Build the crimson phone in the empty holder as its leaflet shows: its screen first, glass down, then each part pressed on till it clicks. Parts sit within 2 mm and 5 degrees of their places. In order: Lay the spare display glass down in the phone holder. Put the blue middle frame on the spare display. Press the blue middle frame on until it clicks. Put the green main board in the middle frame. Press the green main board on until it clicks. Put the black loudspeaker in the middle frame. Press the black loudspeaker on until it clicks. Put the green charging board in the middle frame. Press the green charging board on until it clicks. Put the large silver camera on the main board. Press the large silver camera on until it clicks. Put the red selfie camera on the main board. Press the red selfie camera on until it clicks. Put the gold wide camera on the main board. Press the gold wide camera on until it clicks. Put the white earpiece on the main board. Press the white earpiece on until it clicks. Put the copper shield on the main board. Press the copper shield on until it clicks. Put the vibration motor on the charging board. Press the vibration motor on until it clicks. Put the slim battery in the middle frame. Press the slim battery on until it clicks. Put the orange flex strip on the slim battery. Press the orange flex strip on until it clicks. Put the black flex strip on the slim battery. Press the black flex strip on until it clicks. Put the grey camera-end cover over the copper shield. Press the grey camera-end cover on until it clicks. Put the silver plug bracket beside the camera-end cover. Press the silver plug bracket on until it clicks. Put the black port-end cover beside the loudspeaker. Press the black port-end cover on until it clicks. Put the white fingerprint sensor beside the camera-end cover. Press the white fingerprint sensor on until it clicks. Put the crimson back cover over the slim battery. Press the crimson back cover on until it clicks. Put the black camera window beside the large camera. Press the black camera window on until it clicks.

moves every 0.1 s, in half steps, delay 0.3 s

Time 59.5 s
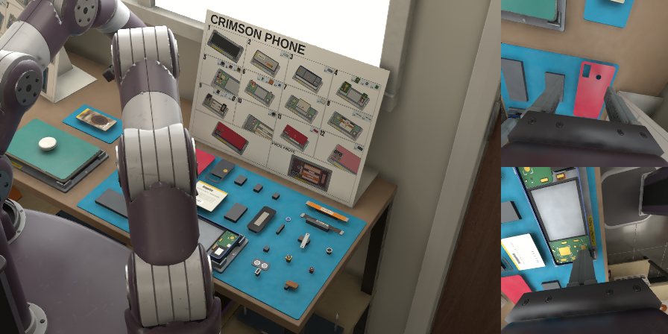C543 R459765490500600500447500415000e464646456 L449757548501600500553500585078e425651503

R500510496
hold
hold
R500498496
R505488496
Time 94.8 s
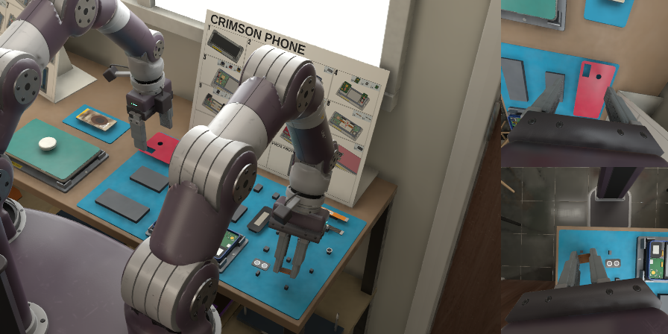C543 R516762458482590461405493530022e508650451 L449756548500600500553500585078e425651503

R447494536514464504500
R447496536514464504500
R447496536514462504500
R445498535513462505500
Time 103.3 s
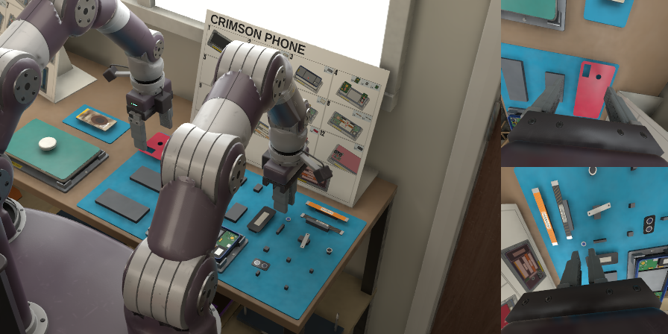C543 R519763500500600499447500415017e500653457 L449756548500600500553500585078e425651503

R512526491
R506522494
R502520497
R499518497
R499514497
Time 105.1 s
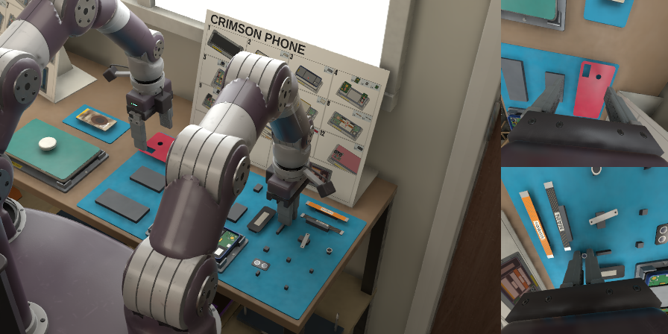C543 R521772499500600499447499415009e503659459 L449756548500600500553500585078e425651503

hold
R499472497500500500496
R498448496500500500509
R484448488
R463468476
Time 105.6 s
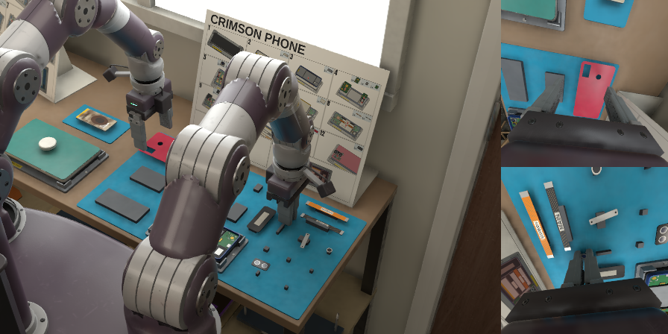C543 R521772499500600499447499415009e503659459 L449757548501600500553500585078e425651503

R446482466
R434488459
R428494456
R429500454
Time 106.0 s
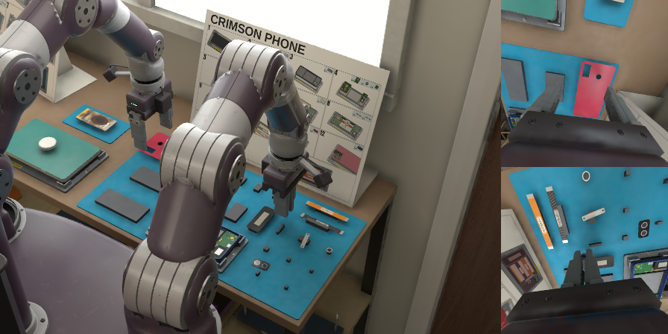C543 R516763496500600500447500415010e498650455 L449756548500600500553500585078e425651503

R435504457
R442506464
R454506471
R468504479
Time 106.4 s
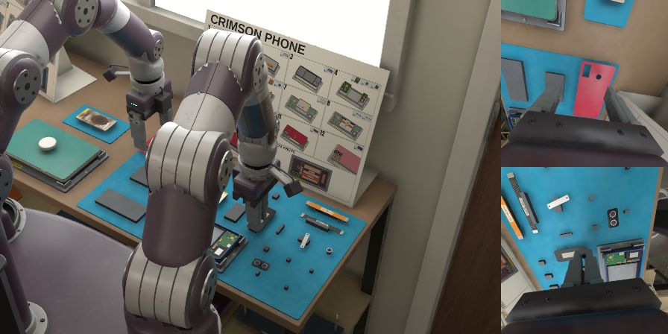C543 R502762487501600500447500415010e490644452 L449756548500600500553500585078e425651503

R484500488
hold
R499500497
hold
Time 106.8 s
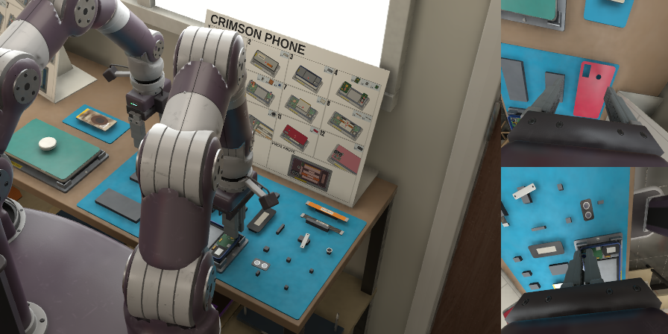C543 R493763482500600499447500415010e486643451 L449757548500600500553500585078e425651503

R499500497500500500505
R499502497
R499504497
R501506498
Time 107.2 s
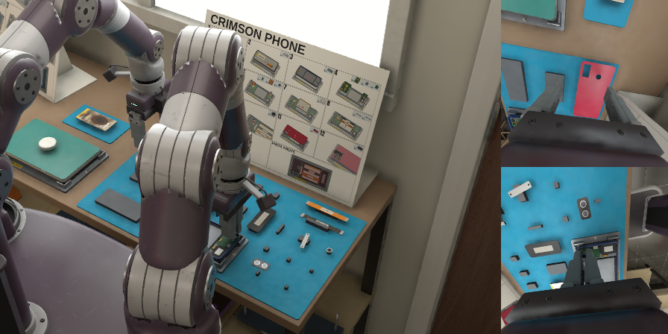C543 R493764482500600499447499415010e486643452 L449757548500600500553500585078e425651503

R501504498
R499504497
R499502497502502501510
R499500497502502501506
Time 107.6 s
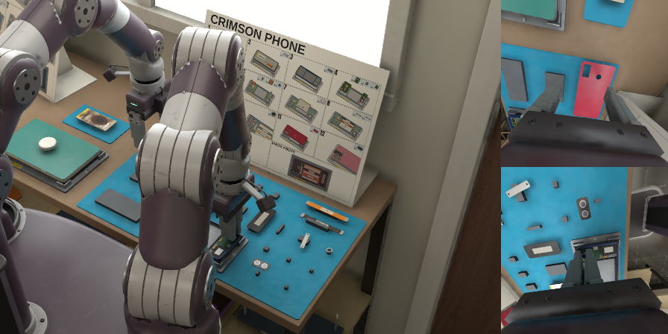C543 R493765482500600499447499415009e486644452 L449756548501600500553500585078e425651503

hold
hold
hold
R501494498
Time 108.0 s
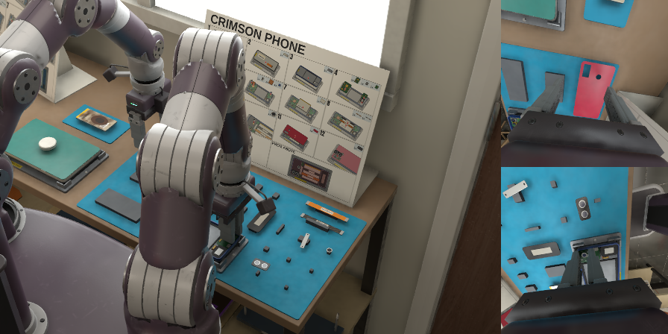C543 R493765482500600500447499415015e486644452 L449757548501600500553500585078e425651503

R498492499
R494492499
R491496499
R494498499
hold
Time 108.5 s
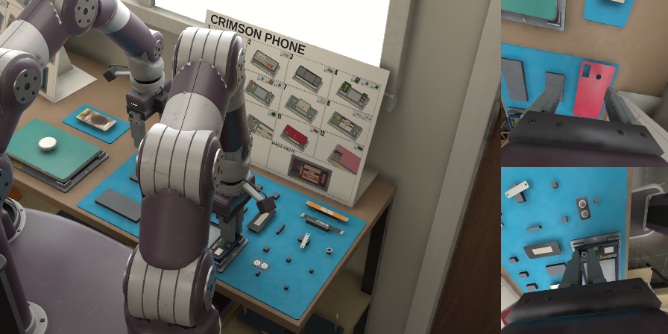C543 R492764482500600500447500415015e486644452 L449757548500600500553500585078e425651503

hold
R499498497500500500485
hold
hold
hold
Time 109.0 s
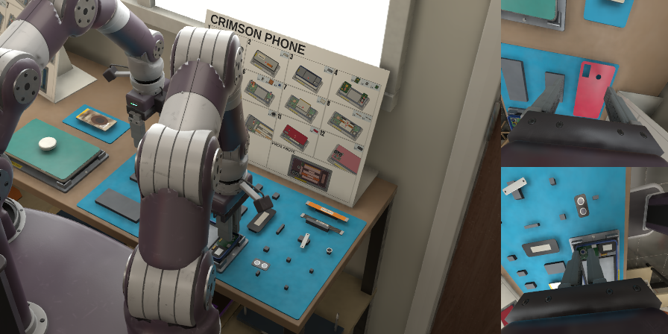C543 R491764482500600500447500415015e486644452 L449757548500600500553500585078e425651503

R500502500
R500508500
R499510497
R499510497
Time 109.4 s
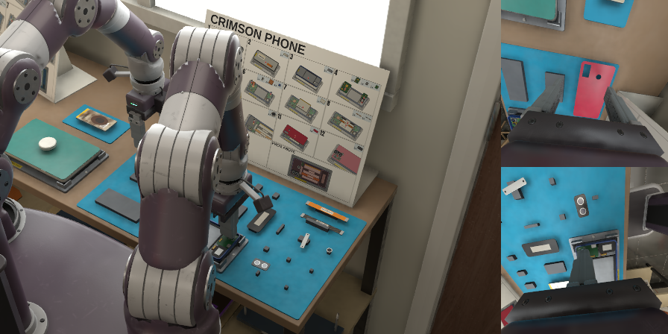C543 R491764482500600500447499415000e486644452 L449756548501600500553500585078e425651503

R499508497
R499510497
R501510498
hold
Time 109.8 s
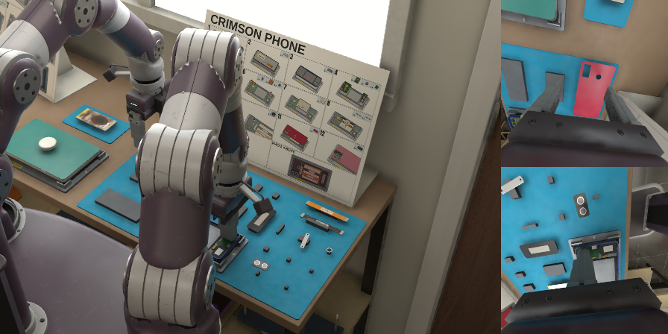C543 R491766482500600500447500415000e486645453 L449756548501600500553500585078e425651503

hold
R499498497
R497486501
R490480517
R481478537500498500540
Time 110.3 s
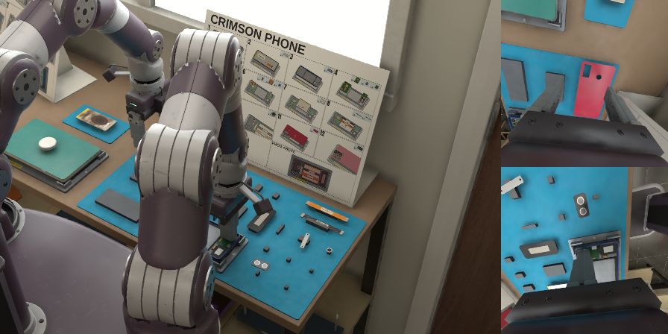C543 R491766482500600500447500415000e486645453 L449756548501600500553500585078e425651503

R471482557500498500540
R469488570500500500540
R466494575502500501530
R466498575
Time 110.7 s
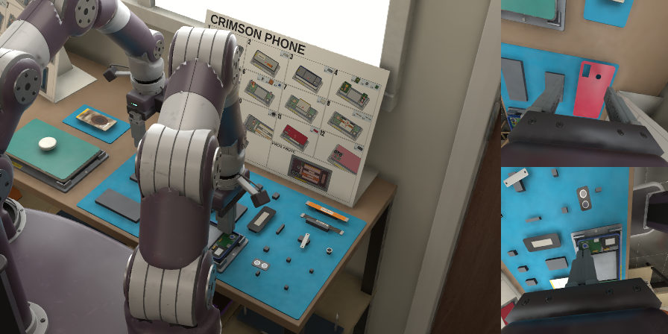C543 R489763488500600499447499415031e483645454 L449756548500600500553500585078e425651503

R467502569
R472504560
R478506545
R484504532
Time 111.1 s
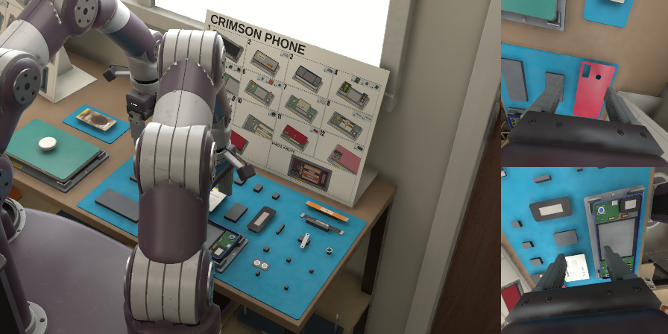C543 R482762503500600499447499415070e478651461 L449757548500600500553500585078e425651503

R493502517
hold
hold
hold
